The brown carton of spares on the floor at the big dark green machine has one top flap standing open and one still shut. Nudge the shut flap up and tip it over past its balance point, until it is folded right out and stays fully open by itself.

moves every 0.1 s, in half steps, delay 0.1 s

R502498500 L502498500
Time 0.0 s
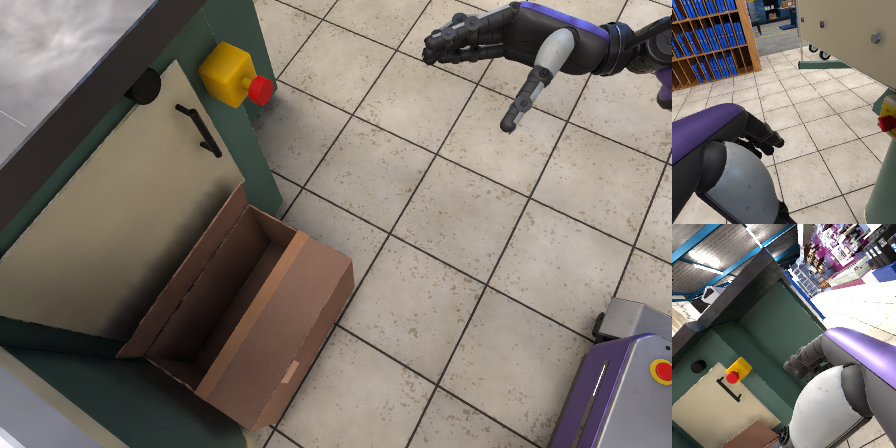C569 R555657378420513442441489580168t526482716i537682718m507683719r478684713l451681680e732677326 L487642171462590521548500588168t526518716i537318718m507317719r478316713l451319680e515501100

R502506498 L502504498
R502522498e495516509 L502520498e490512528
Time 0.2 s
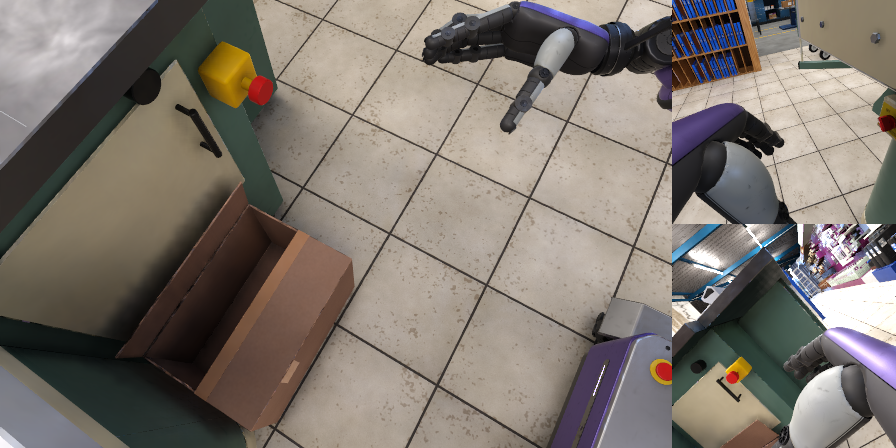C569 R555657378420514442441489580168t526482716i537682718m507683719r478684713l451681680e732677326 L487642171462590521548500588168t526518716i537318718m507317719r478316713l451319680e515501100

R502540498e500532514 L502540498e489526534
R504556499498500498500e498544510 L502552500498500498500e483540535
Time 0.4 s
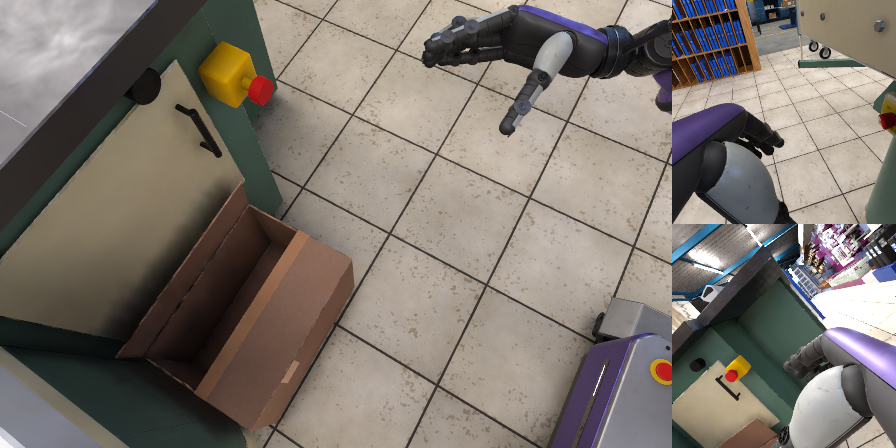C569 R555660377420514442441489580168t526481716i537682718m507683719r478684713l451681680e733677327 L487646171463590521549500587168t526518716i537318718m507317719r478316713l451319680e515501101

R502554500e492546503 L500552500e479546537
R500544500e493542507 L502546500e480546531
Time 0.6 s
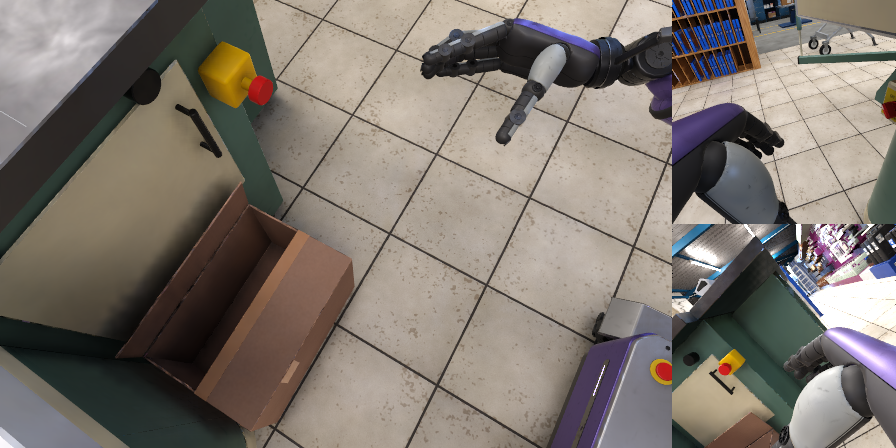C569 R555667377420514442441490580168t526481716i537682718m507683719r478684713l451681680e734682327 L487652171463591520549500587168t526518716i537318718m507317719r478316713l451319680e514505103

R500542500e493540509 L502542500e483546523
R502534500e493540509 L500534500e484544517
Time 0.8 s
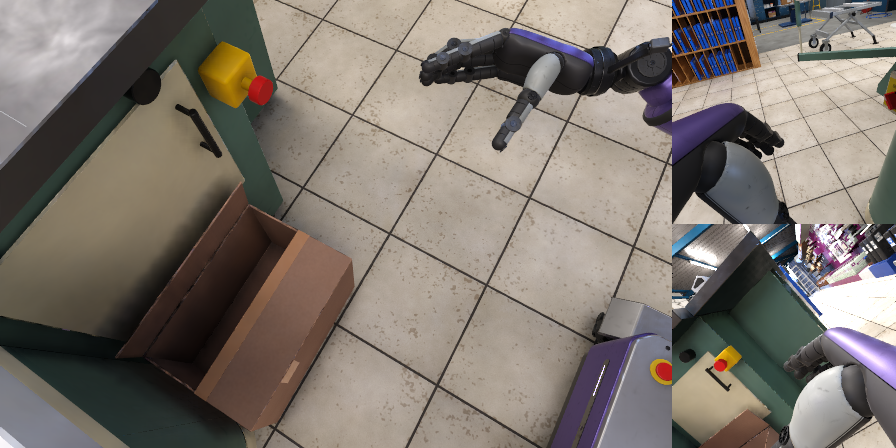C569 R555673377420514442441490580168t526481716i537682718m507683719r478684713l451681680e735687328 L487658171463591520549500587168t526518716i537318718m507317719r478316713l451319680e512510105

R502532502e496538511 L500534500e487540520
R500528500e494538513 L500540500e483540525
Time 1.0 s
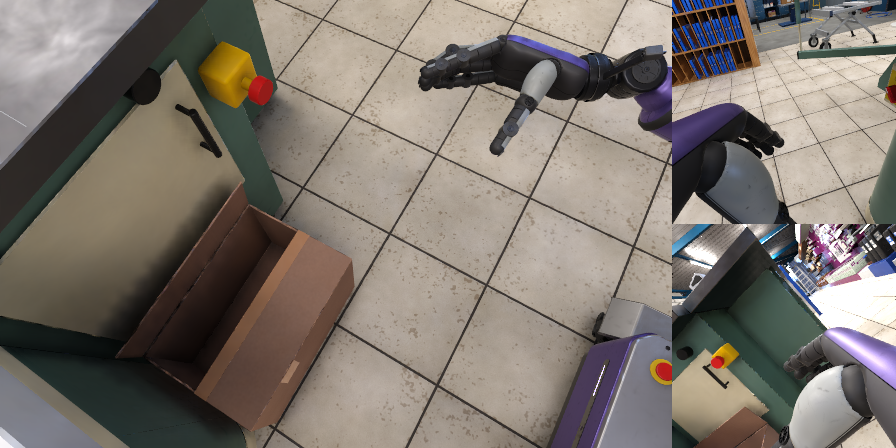C569 R555677377420514442441490580168t526481716i537682718m507683719r478684713l451681680e735691329 L487661171463591520549500587168t526518716i537318718m507317719r478316713l451319680e512514106

R498514500500500502500e494536517 L502534498500500498500e485542518
R498498500e492518515 L502516498e488526514
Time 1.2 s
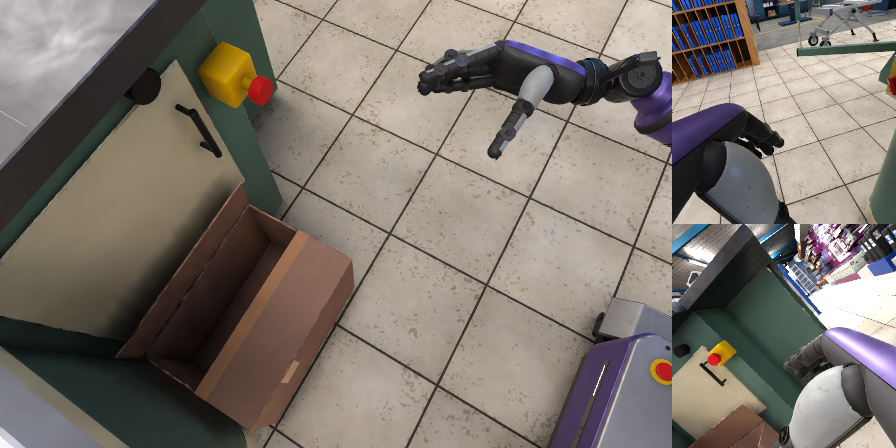C569 R555680377420514442441490580168t526481716i537682718m507683719r478684713l451681680e735695330 L487666171464591520549500587168t526518716i537318718m507317719r478316713l451319680e511518107

R502490500502500502500e491504507 Le492512513
R502490500e490498501
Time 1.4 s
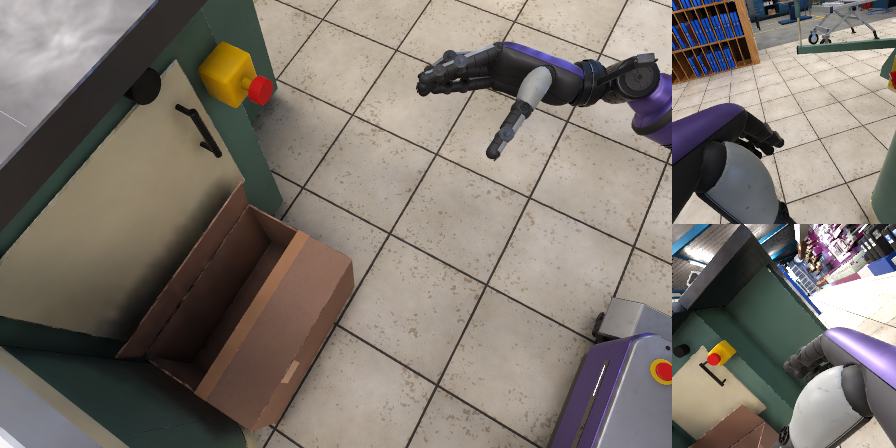C569 R554679378420513442441489580168t526481716i537682718m507683719r478684713l451681680e736697332 L487667171464591520549500587168t526518716i537318718m507317719r478316713l451319680e511520106

hold
hold
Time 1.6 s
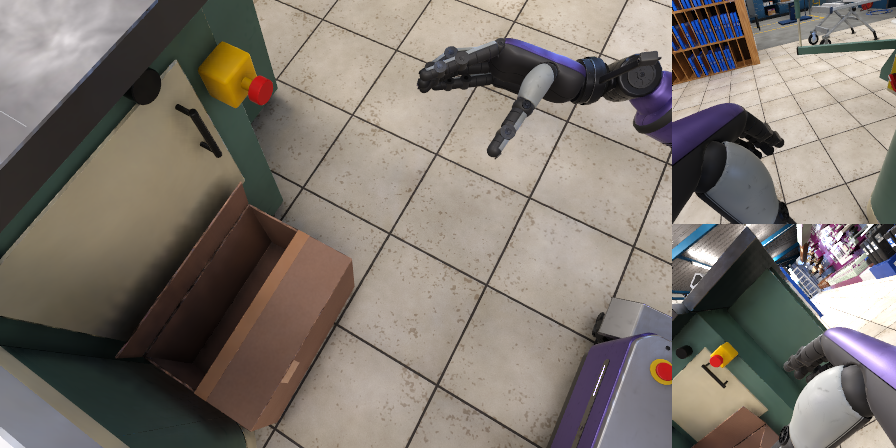C569 R555679378420514442441489580168t526481716i537682718m507683719r478684713l451681680e736697332 L487667171464591520549500587168t526518716i537318718m507317719r478316713l451319680e511519106

Rt501500500i500501500
Rt535522504i501512495m500507499r500502500
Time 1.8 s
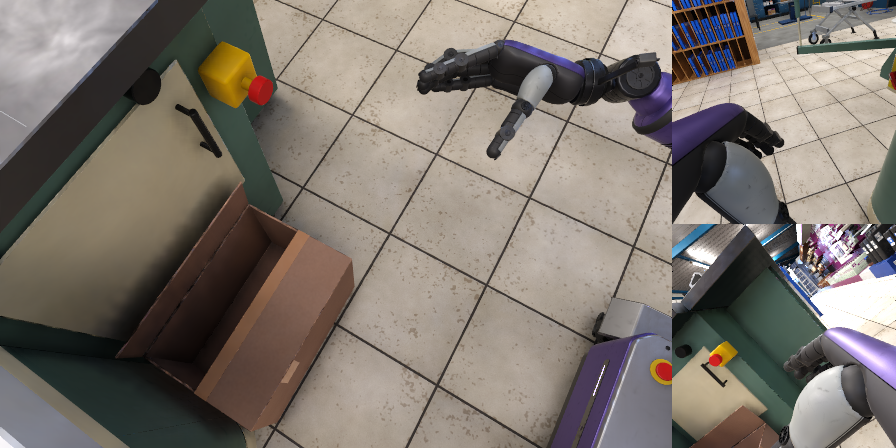C569 R555679378420514442441489580168t526481716i537682718m507683719r478684713l451681680e736697332 L487667171464591520549500587168t526518716i537318718m507317719r478316713l451319680e511520106

Rt587572491i505539480m500525495r498516495l498504498
Rt599622459i508556465m500550487r496529489l491514490
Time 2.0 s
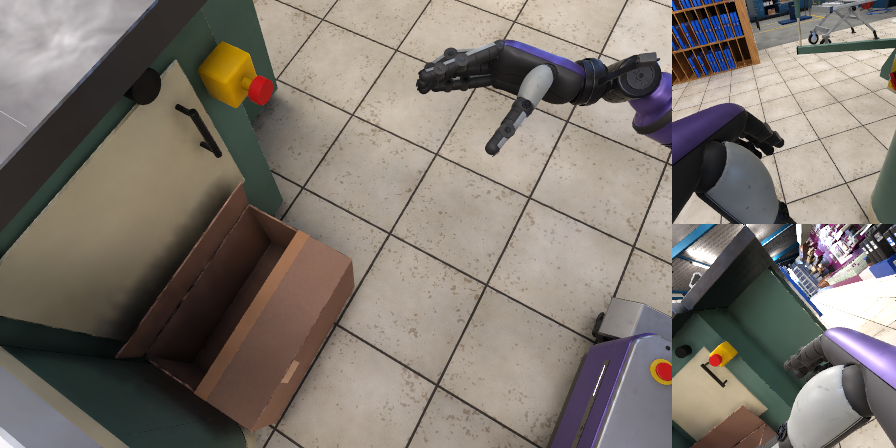C569 R555679378420514442441489580166t552495720i537687716m507688719r478686713l451681680e736697331 L487667171464591520549500587168t526518716i537318718m507317719r478316713l451319680e511520106

Rt551646426i508554457m501563472r493553470l484527478
Rt485622428m501544475r494548467l484527475
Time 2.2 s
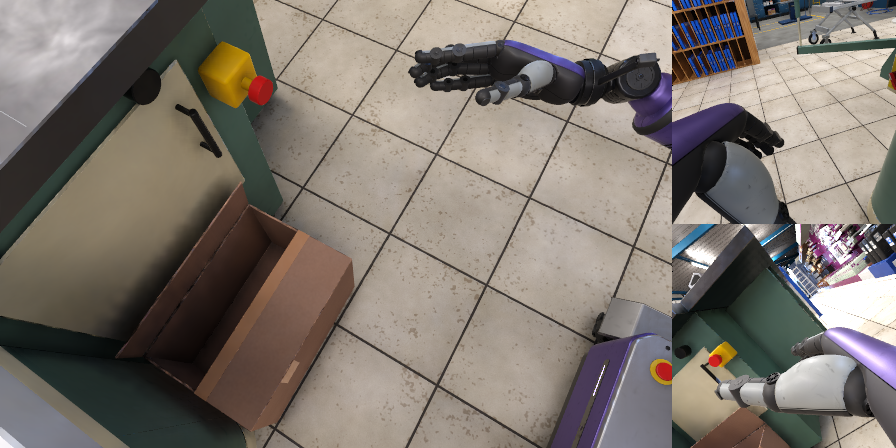C569 R555679378419513442441489580118t633583690i543728693m507727710r475710704l445688676e736697331 L487667171464591520549500587168t526518716i537318718m507317719r478316713l451319680e511520106

Rt464569457i502515484m501522483r497524482l489520480
Rt475525486i501506493m500511489r499507493l494508490
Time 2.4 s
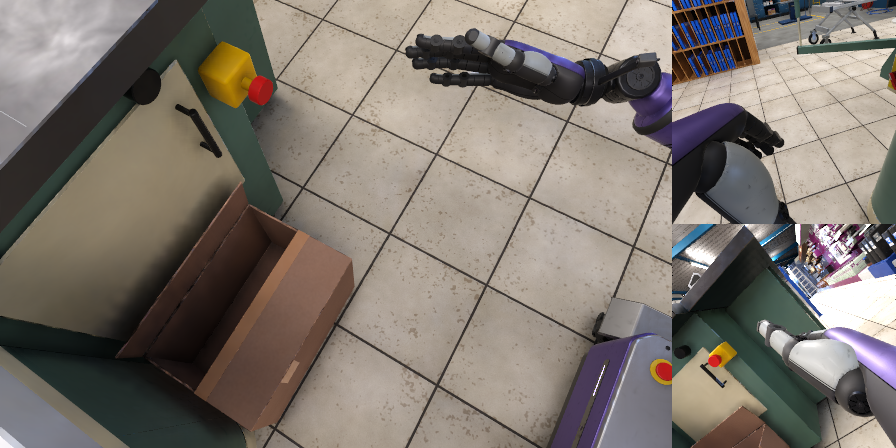C569 R555679378419514442441489580059t619666638i546745678m508757690r471745679l435706661e736697331 L487667171464591520549500587168t526518716i537318718m507317719r478316713l451319680e511520106

Ri500487509m500499500r499499501l498501498
Rt502497503i497447523m500463520r501480513l500497502
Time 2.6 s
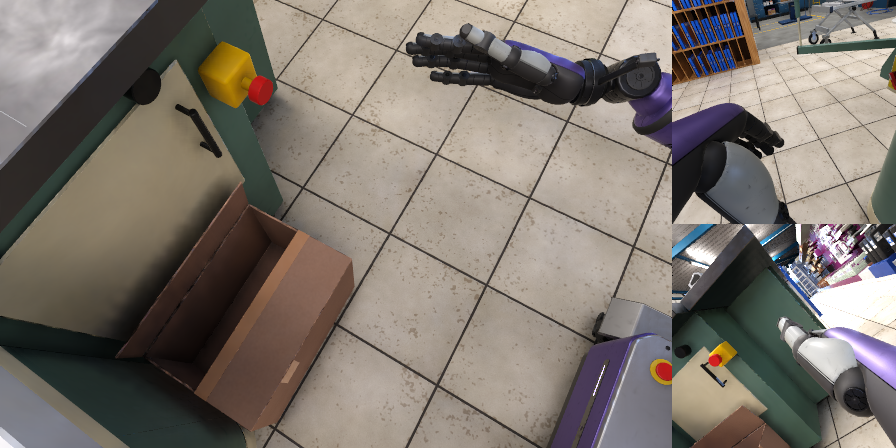C569 R555679378420514442441489580051t604677633i546746677m508763684r470747678l432708658e736697331 L487667171464591520549500587168t526518716i537318718m507317719r478316713l451319680e511520106

Rt506493505i495412513m500420522r504439523l505470514
Rt507492505i496421493m500411502r506415509l509437510
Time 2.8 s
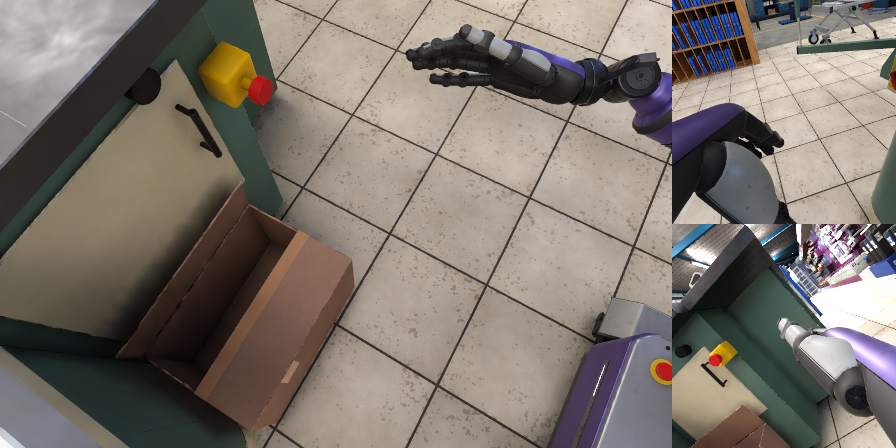C569 R555679378420514442441489580017t605675635i543704697m508734702r471731689l433702664e736697331 L487667171464591520549500587168t526518716i537318718m507317719r478316713l451319680e511520106

Rt508494502i498458488m500440491r504430494l510430497
Rt505497500m501472493r502457486l506453485
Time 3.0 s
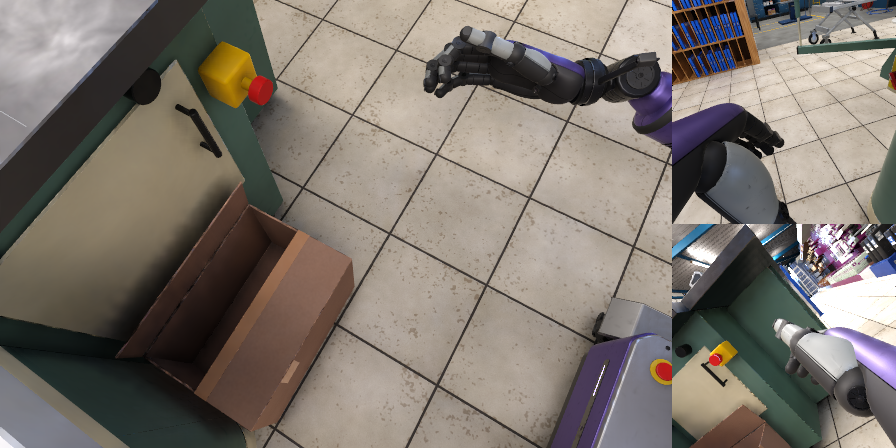C569 R555679378420514442440489580000t610670638i541649688m508668702r476665696l440652675e736697332 L487667171464591520549500587168t526518716i537318718m507317719r478316713l451319680e511520106

Rt502498501i500495497m501486495r501481492l502481489
Ri500497497m500492496l501493494
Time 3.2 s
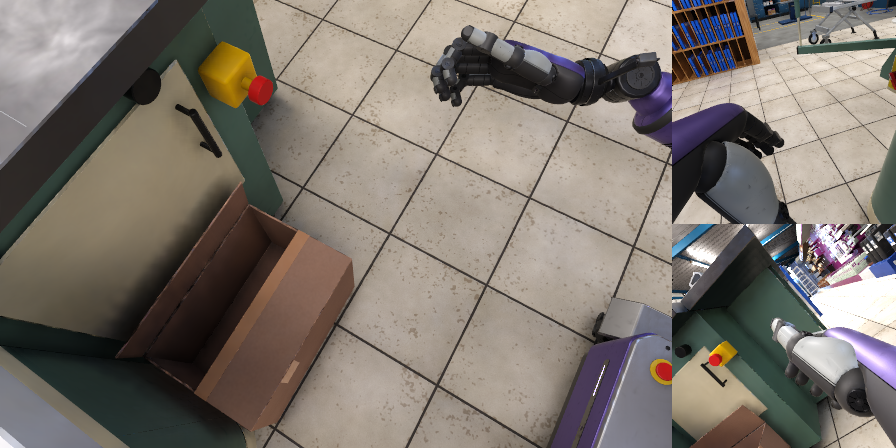C569 R555679378420514442441489580000t613668638i540643686m508653698r477641687l444623663e736697332 L487667171464591520549500587168t526518716i537318718m507317719r478316713l451319680e511520106

R497498496i499476485m500471484r501475486l503480486
R484500486504502497500i499477487m500474486
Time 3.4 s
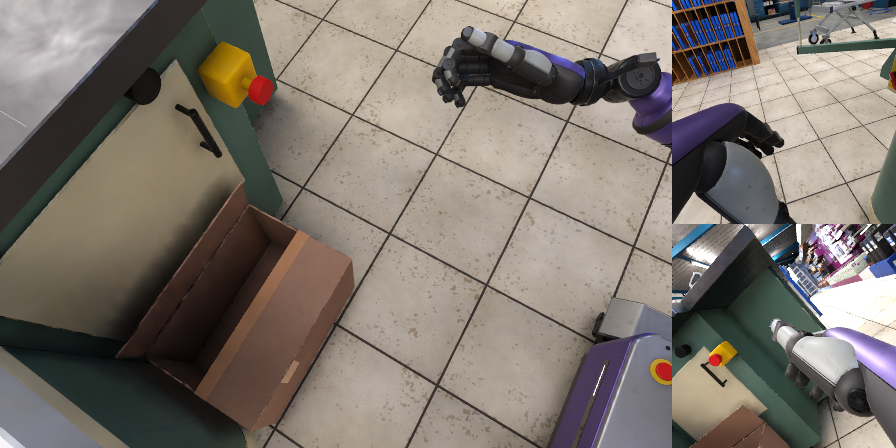C569 R555679378420514442441489580000t613668639i540639683m508646694r477636684l445619659e736697332 L487667171464591520549500587168t526518716i537318718m507317719r478316713l451319680e511520106

R466504473509502495500i499479486m500477485r501478485l502483487
R445508456517504489500i500496497m500496497r501496497l500497497
